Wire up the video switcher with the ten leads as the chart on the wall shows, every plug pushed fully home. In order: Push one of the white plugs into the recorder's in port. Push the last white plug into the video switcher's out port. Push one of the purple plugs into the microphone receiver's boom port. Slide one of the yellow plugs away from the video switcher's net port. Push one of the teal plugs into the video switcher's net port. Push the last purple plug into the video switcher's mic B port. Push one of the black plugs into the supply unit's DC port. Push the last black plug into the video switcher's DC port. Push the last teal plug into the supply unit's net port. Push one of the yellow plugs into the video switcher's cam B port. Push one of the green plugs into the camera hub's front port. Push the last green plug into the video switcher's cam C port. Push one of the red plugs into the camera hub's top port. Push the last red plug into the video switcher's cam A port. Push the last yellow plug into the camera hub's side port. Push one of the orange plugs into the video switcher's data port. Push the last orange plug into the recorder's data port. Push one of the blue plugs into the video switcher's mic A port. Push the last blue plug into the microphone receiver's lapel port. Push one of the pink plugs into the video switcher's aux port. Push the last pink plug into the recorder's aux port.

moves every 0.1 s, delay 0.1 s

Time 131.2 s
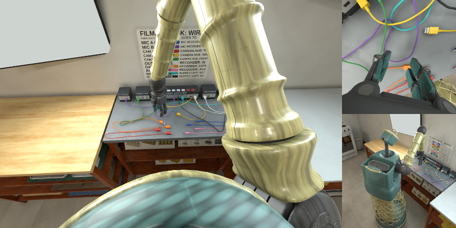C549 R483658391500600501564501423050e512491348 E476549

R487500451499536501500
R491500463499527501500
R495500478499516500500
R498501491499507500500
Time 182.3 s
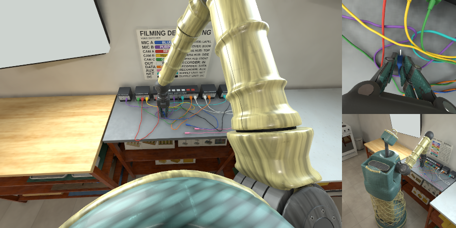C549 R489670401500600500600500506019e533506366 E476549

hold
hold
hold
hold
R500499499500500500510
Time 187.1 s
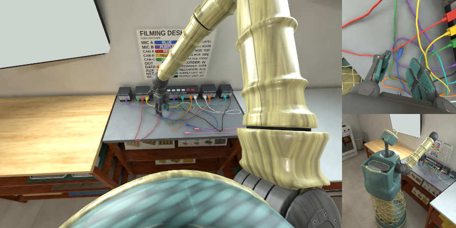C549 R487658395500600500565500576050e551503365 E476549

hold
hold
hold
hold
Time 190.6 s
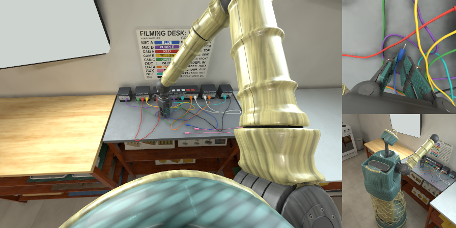C549 R491670399500600500562500579018e551512370 E476549

R499500500
R497501502
R495501504
R495502504
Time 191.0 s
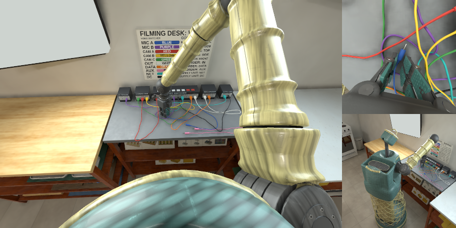C549 R491670400500600500562500579018e550512371 E476549

hold
R498502500
R499503500500500500482
R499502500
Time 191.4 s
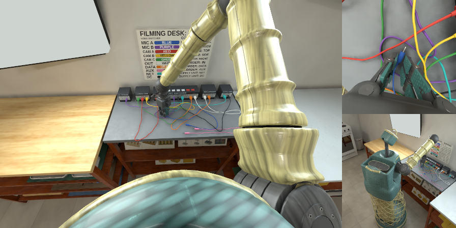C549 R490670401500600500562500579018e549513371 E476549

hold
hold
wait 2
R500494500
R500484501501501500500
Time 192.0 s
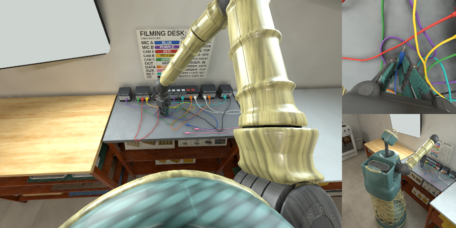C549 R489670401500600499562500579011e550513371 E476549

R503472506501507500500
R506465512500515500500e517481488
R510473521500526500500e514488492
R514486529500535500500e504494496
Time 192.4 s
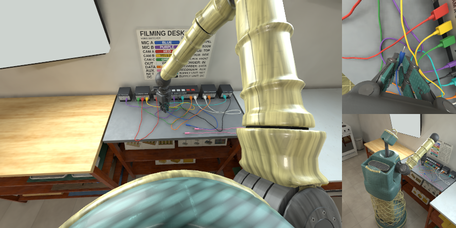C549 R491659404500600501570500571011e554506367 E476549

R515495533500538500500e496498499
R514499532500536500500
R511500525500528500500
R507502518501519500500
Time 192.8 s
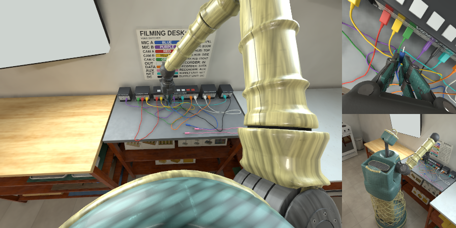C549 R497656417500600500597500524011e554505366 E476549

R504509512501510500500
R501516507
R500517504
R499514502
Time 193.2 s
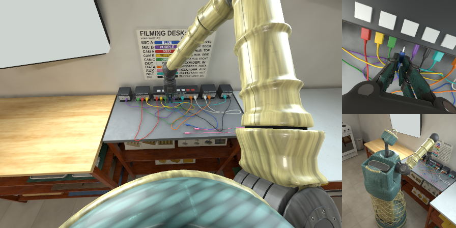C549 R499660423500600500600500505011e551508369 E476549

R499507501
R500501501
hold
hold
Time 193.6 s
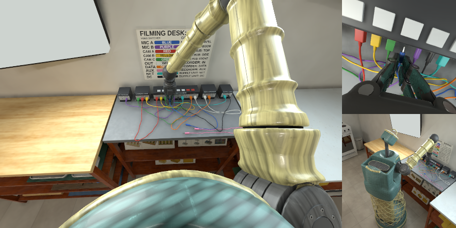C549 R499663424500600501600500506011e550511370 E476549

hold
R500500501
R500499503
R500499504
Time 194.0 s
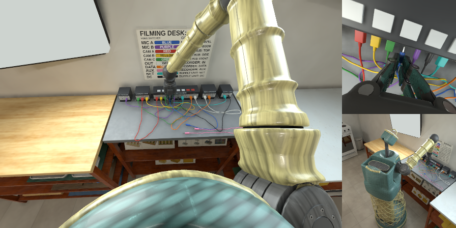C549 R499663425500600501600500506011e550511370 E476549

R500499504
R499500503
R499500503
hold
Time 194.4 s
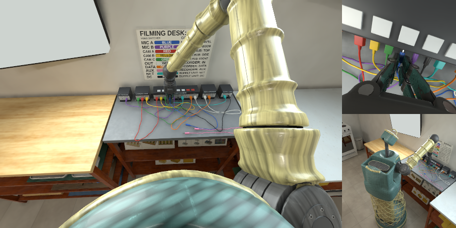C549 R499663426500600500600500506011e550512370 E476549

hold
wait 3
R499499503
R499499505
R499499507500500500500
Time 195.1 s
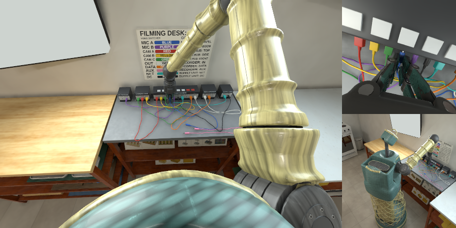C549 R499663427500600500600500506011e550512371 E476549

R499499507
R499499508499500500500e506507503
R499499509498500500500
R500499509
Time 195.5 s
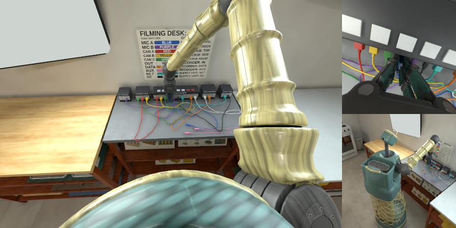C549 R499663429500600498600500505011e552515372 E476549

hold
R499500503502500500500
R499500501
R500500500502500500500
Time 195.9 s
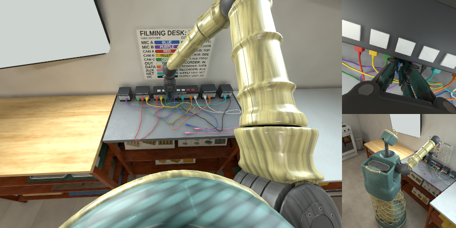C549 R499663430500600497600500505011e553516373 E476549

R500500498
hold
hold
R500499498500500500510
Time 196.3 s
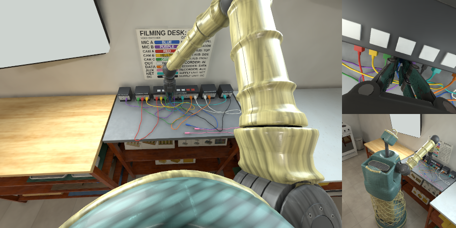C549 R499663429500600499600500505011e552514372 E476549

R500499498500500500506
hold
hold
hold
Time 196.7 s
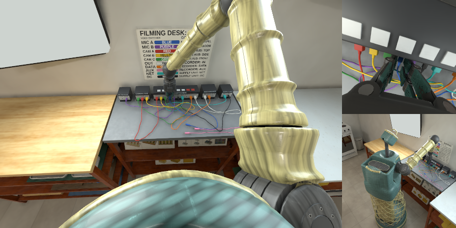C549 R499663429500600499600500505017e552514372 E476549

hold
R500496500
R499490500
R501487495500497500500
R506488485500493500500
